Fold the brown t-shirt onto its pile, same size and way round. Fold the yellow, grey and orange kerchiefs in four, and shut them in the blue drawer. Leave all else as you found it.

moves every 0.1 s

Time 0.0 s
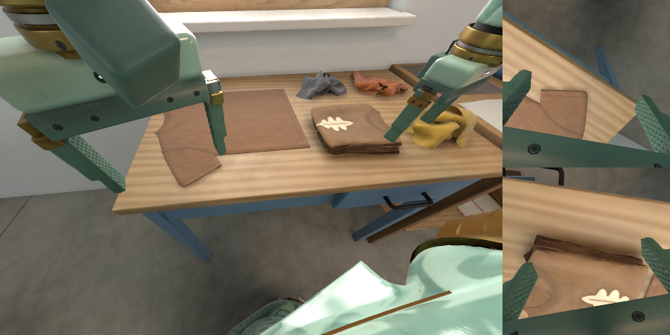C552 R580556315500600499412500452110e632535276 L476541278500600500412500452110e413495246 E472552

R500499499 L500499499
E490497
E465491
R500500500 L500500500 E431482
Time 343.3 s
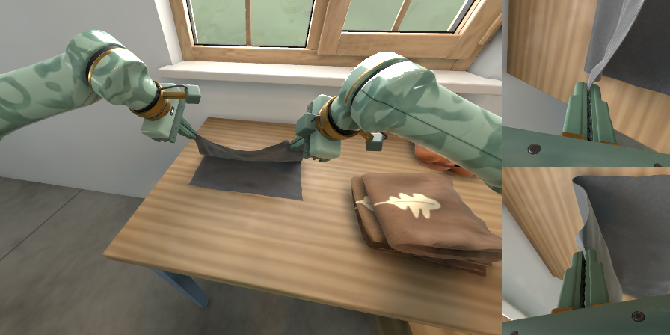C543 R529563333476578558485556419002e603543271 L460562343520583553485556418002e385533284 E512543

R496511479 L496511479497500500500
R497513481498500500500 L496513480497500501500
R497514482498500501500 L496514481
R498515485 L497515483
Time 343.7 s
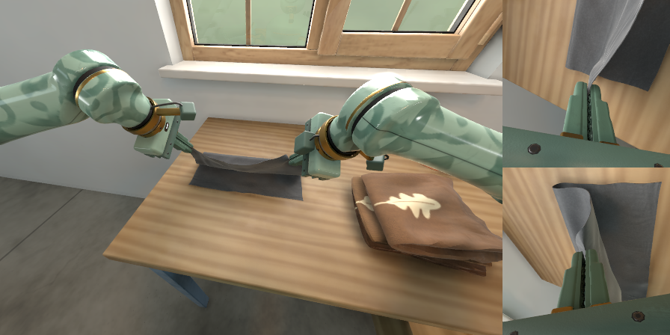C543 R527569324475579556485553417002e605545269 L458568333519584550485553417002e382535281 E512543

R498515486499500500500 L497516485499500500500
R497515489 L497516488
R498514491 L498514490
R499511494 L499512492
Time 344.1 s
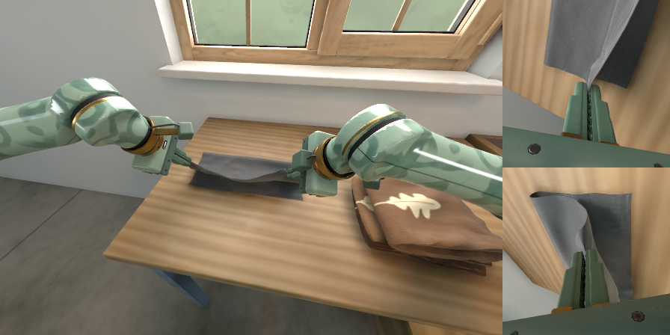C543 R526575319475580555485553416002e606548268 L457575328519585550485552416002e379537278 E512543

R500508496 L499508495
R500504498
L500501499
hold
hold
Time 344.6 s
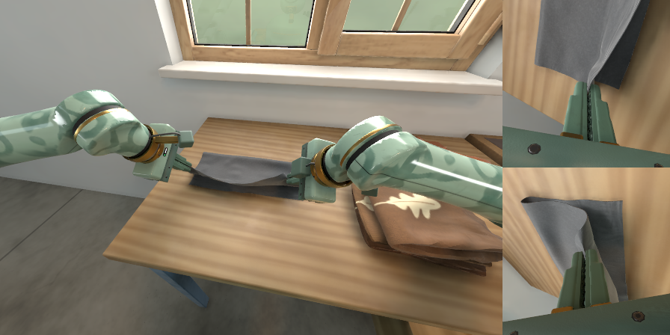C543 R526577318475580555485553416002e606550268 L457577327519585549485552416002e379538277 E512543

hold
hold
Re502490500
R500500499e504479499
Re504474499
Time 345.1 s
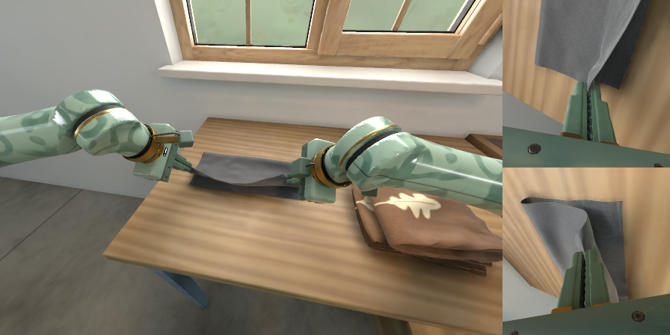C543 R526578318475580555485553417002e607546268 L457577327519585550485552416002e379538277 E512543

Re503481499
hold
hold
hold
hold
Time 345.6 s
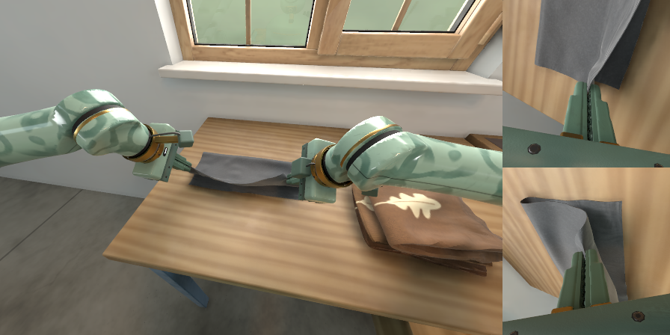C543 R526577318475580555485553417002e608541267 L457577327519585550485552416002e379538277 E512543

R500501500 L500501499
R500503500 L500503499
R500505499499500500500 L500505498
R499507499 L500507498
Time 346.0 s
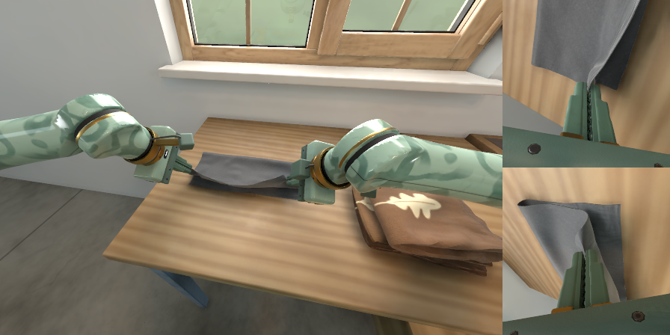C543 R526579318475580554485552416002e608541267 L457579326519585549485552416002e379539277 E512543

R499509500 L500508498
R500510500 L500510498
R500509500 L500510498
R500507500 L500508498e500499499
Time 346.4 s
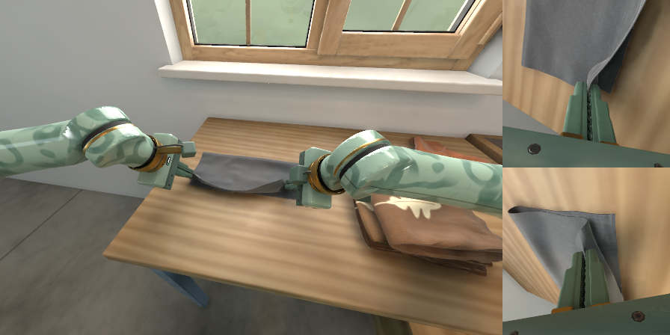C543 R526583318475580554485552416002e608544267 L457583326519585549485552416002e378540277 E512543

R500505500 L500505498
R500503499 L500503498
R500502499 L500502499
hold
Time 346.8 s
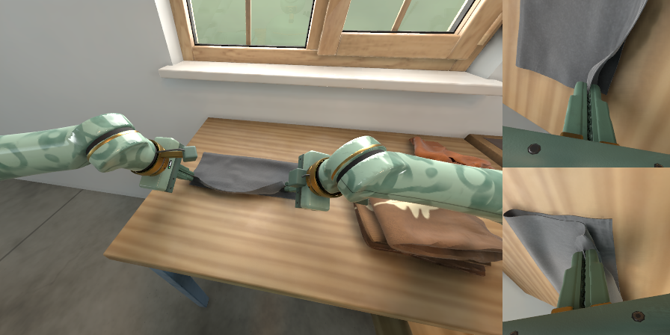C543 R526585318475580554485552416002e608546267 L457585326519585549485552416002e378540277 E512543

hold
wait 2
R500499500500500500518 L500500499500500500518
hold
hold
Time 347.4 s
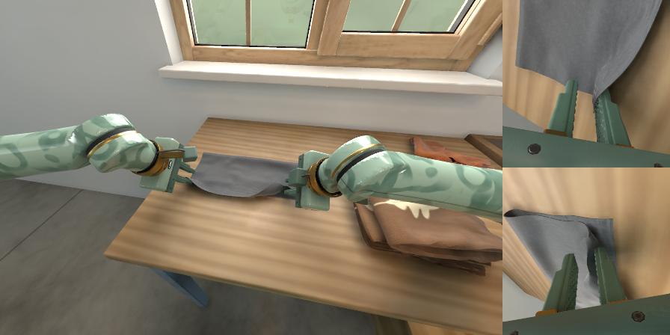C543 R526585319475580554485552416020e608546267 L457585326519585549485552416020e378540277 E512543

hold
R500499498 L500498499
R500498496 L500497497
R500496494 L499496494
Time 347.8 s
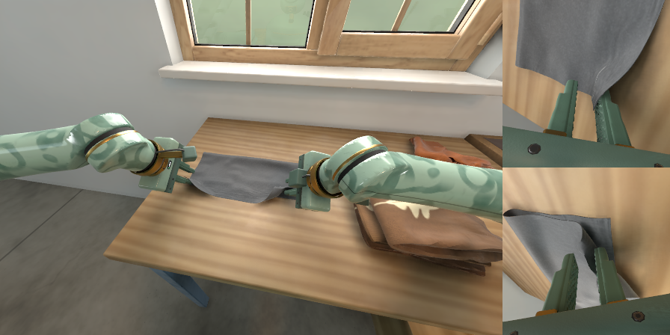C543 R526585318475580554485552416020e608546267 L457584325519585549485552416020e378540277 E512543

R499495492 L498494492
R499493490500500500503 L498492490500500500503
R499491488 L497491488
R499490488 L497490488
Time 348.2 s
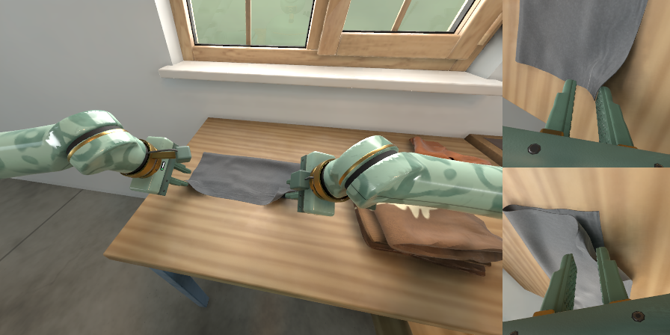C543 R526582314475580554485552416023e608543267 L457582321519585549485552416023e377539275 E512543

R499489487 L497489488
R499488488 L498488489
R499488489 L498488489
R499488492 L498488492
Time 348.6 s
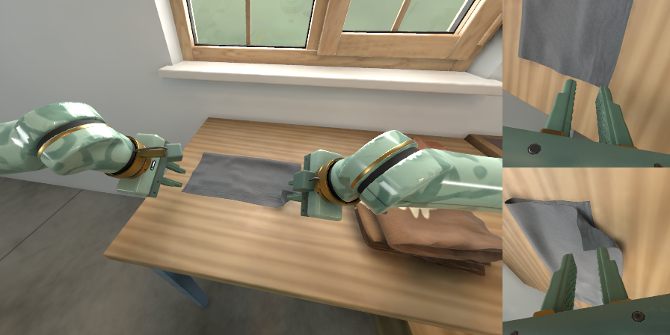C543 R525577309475580554485552416023e609539266 L455577316519585550485552416023e375538273 E512543

R500487495 L499487495
R500486497500500500503 L500485497500500500503
R500486498 L500485498
R500485499 L500485499
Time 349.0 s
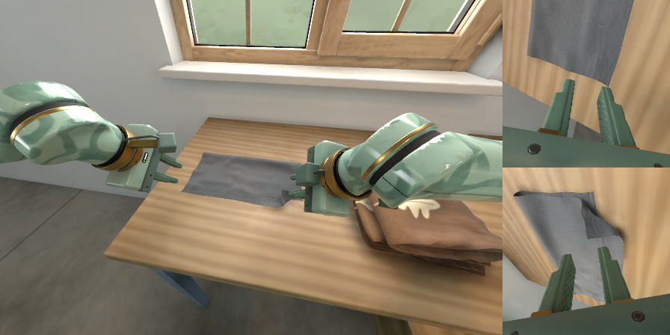C543 R525571308475580554484552416026e609535266 L455571315519585550485552416026e375536272 E512543

R500485499 L500485499
R501485499500500499504 L500485499500500501504
R501486499 L500485498
R500488499 L500487499500500500500
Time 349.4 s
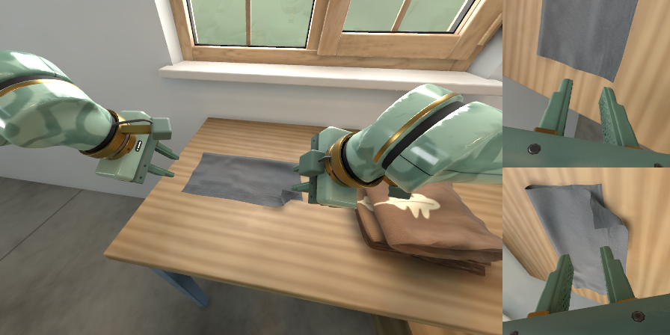C543 R526566308475580554485552416030e609530266 L455565315519585549484552416030e376533273 E512543

R500491499 L499491500
R500494500 L499495500
R500497500
hold
hold
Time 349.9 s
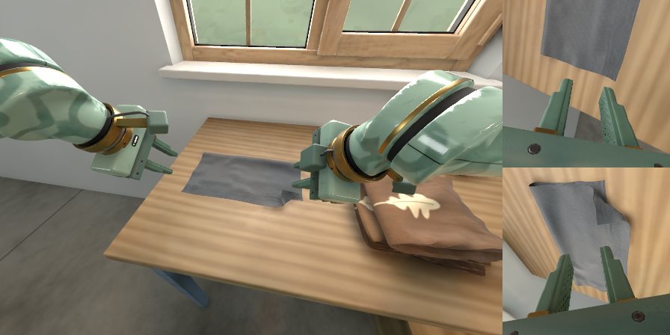C543 R526563308475580554485552416030e609528266 L455563315519585549485552416030e376532273 E512543

R499500501499498499500 L500498499499500499500
R498500503497497498500 L500496499499501497500
R496501506496495496500 L499495500498501496500
R495501508495493494497 L498494500497501494500
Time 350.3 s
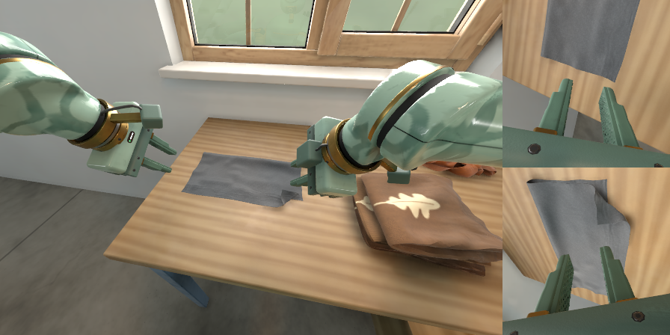C543 R525563309476583550490549414030e607528267 L455562315522585548486551415030e375533272 E512543

R494502509494491493500 L498492500496502493500
R494502510493490492500 L497490501496502492500
R493503510493490492500 L497490501495502491500
R494504510493490492496 L498490501495502491500
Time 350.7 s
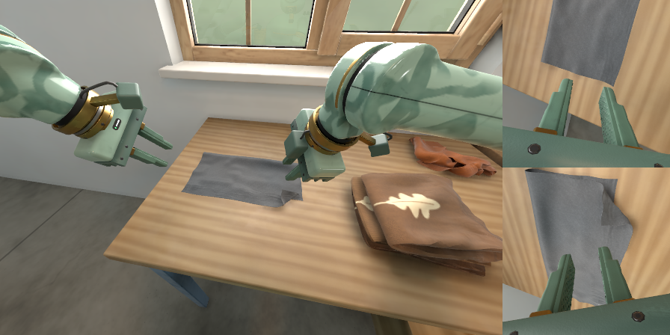C543 R522565314479590538507541409027e601527271 L454559316533585542489547413030e372534267 E512543

R494504509493490492500 L498490502496503492500
R495504508493490491500 L498489502496502492504
R495505507493490491500 L498490502496502491500
R495505507493490492497 L497490502495502491500
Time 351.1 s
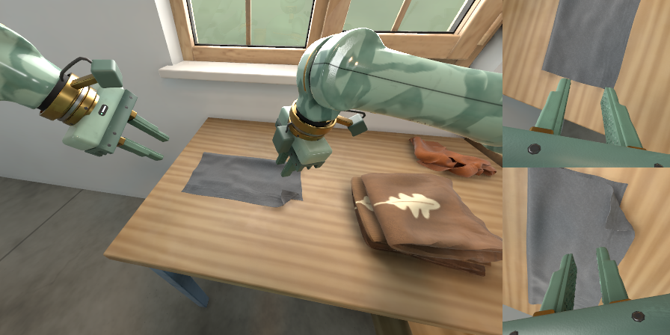C543 R520567318487596524528527408019e592526276 L453554317546582535492542410034e371535264 E512543

R496506506493491492500 L497490503495502491500
R496506506493491493500 L498489503495503491500
R495508505494492495500 L498489503495504490500
R495511505495493496500 L498489503494504488500
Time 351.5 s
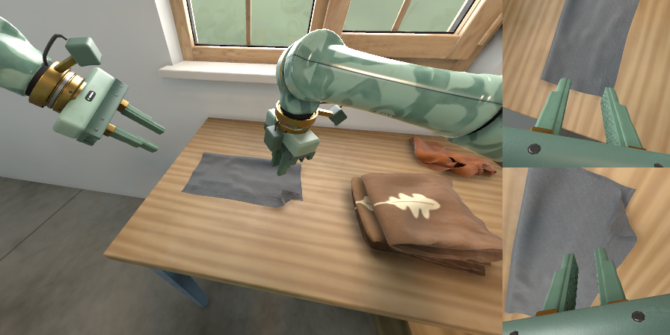C543 R518571320493599513541515410020e584526279 L452550318559577526493536407034e369535262 E512543

R496514505495493497500 L499489504493504487500
R496516504495493497495 L499488505493504487500
R496519504496494497500 L499488506493504487500
R496521503496494497500 L498488506494504487500
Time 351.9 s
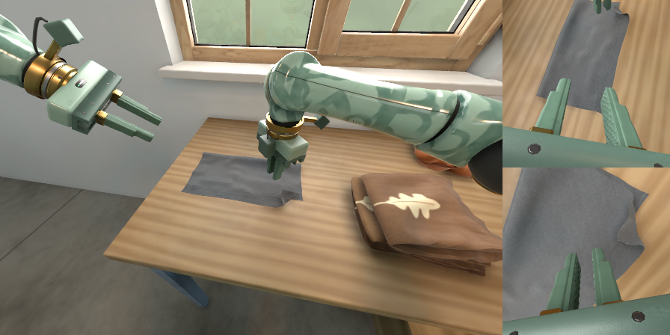C543 R516578322497600506550506414015e578530281 L451545321573566515494528404034e369536261 E512543

R496520502496494498500 L498489505494504488500
R497518502496494498500 L499490505495503490500
R498513501497496498500 L500493504496502493500
R499509500498497499500 L499495503497502495500
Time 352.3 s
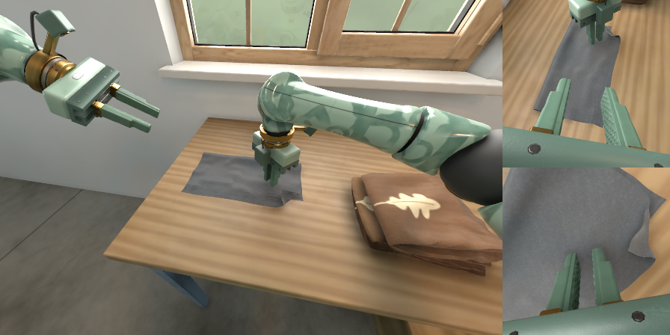C543 R515585323500600500556500417015e574535283 L451542323582557507493522403034e370537263 E512543

R499505499 L499496501499501497500
hold
R500499500
L500500499
hold
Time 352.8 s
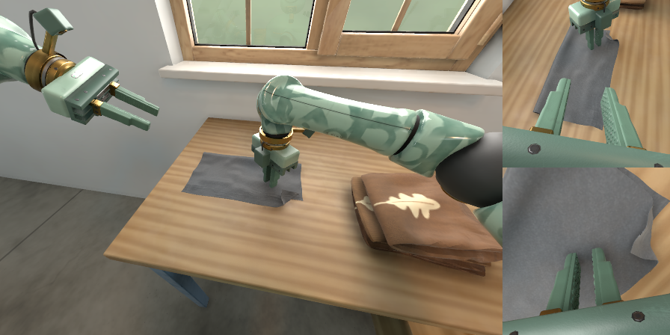C543 R515586323500600499557500418015e574536283 L451541323583555507493522403034e370537263 E512543

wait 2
R500500499
R500501499
hold
R500501499
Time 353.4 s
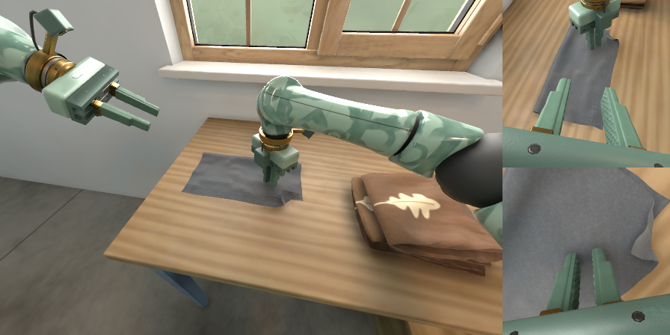C543 R515587323500600499557500418015e574536283 L451541323583555507493522403034e370537263 E512543

R500501499
R501501500
R500501500
R500501499
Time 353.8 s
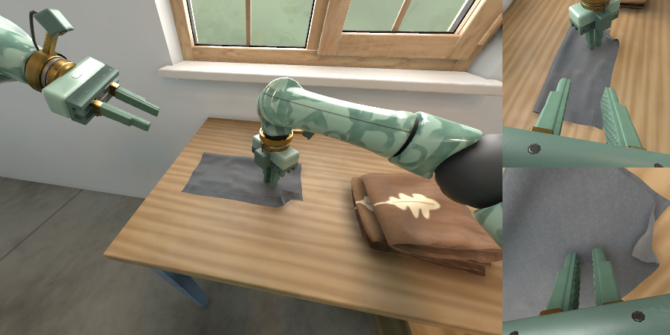C543 R515588323500600499557500418015e574537283 L451541323583556507493522403034e370537263 E512543

R500501499
R501501498500500500508
R502501497
R503501495500500500510
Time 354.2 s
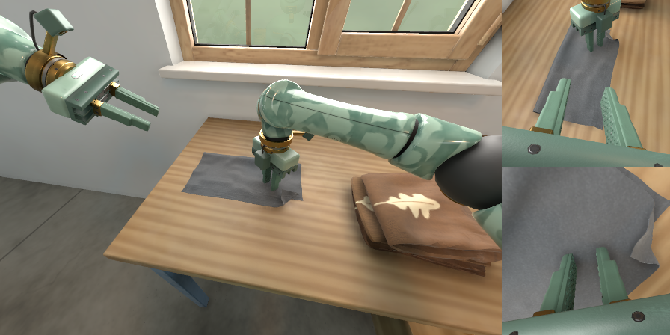C543 R515588323500600499557500418023e574537283 L451541323583555507493522403034e370537263 E512543

R503500494
R503500495500500500510
R503501495
R504501495500500500510
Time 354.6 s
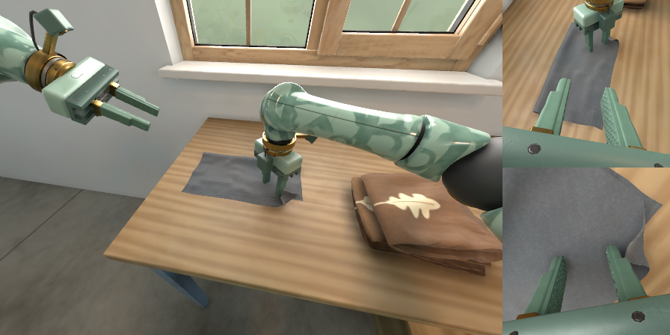C543 R516589321500600499557500418042e577537282 L451541323583555507493522403034e370537263 E512543

R504501494
R503501494500500500510
R503501495
R503501495500500500509
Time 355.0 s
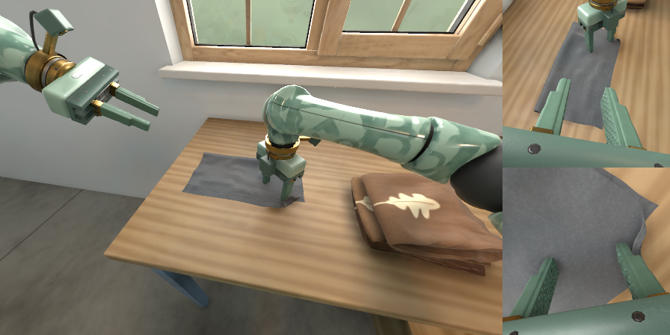C543 R518589319499600500557500418062e579537282 L451541323583555507493522403034e370537263 E512543

R504501494
R504501494500500500510
R504501495
R504501495500500500510
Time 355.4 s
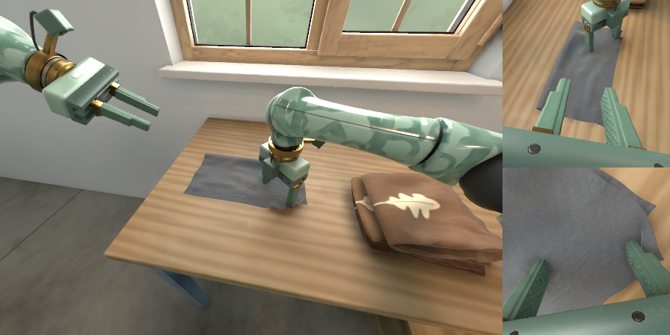C543 R519589317499600500557500418080e581537281 L451541323583555507493522403034e370537263 E512543

R504501495
R504500495500500500510
R504501494
R503501494500500499510
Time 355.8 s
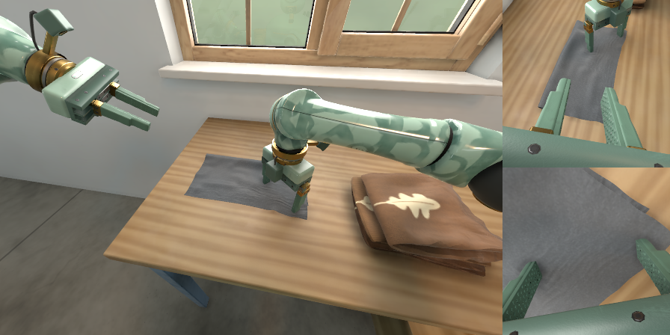C543 R521589315499600500557501418100e584537280 L451541323583555507493522403034e370537263 E512543

R503501494
R503501496
hold
R501501499499500500500
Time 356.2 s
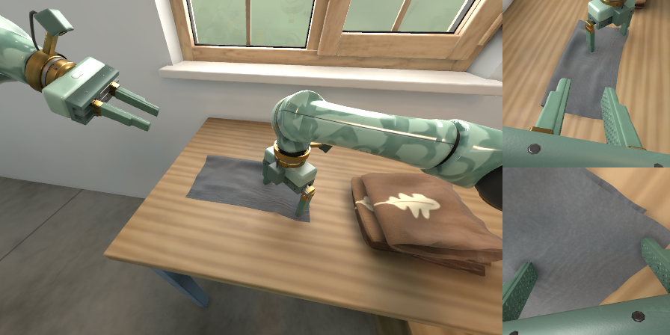C543 R522589313500600500557500418110e585536280 L451541323583555507493522403034e370537263 E512543

hold
hold
hold
R500500499 L501501499501502501500
R500498499 L501503498502505503500
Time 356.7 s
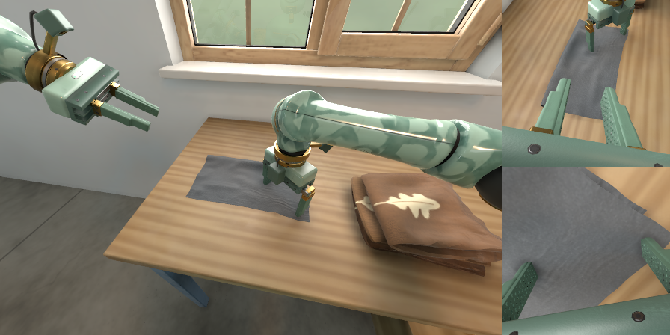C543 R522589313499600500557500418110e585537280 L451542323583556506492522403034e370537263 E512543

R501496500 L502505498503508504500
R501494500 L503506497505510505505e506496511
R500493499 L504508497506512507500e507496512
R500492499 L505509496507514508500e509496515
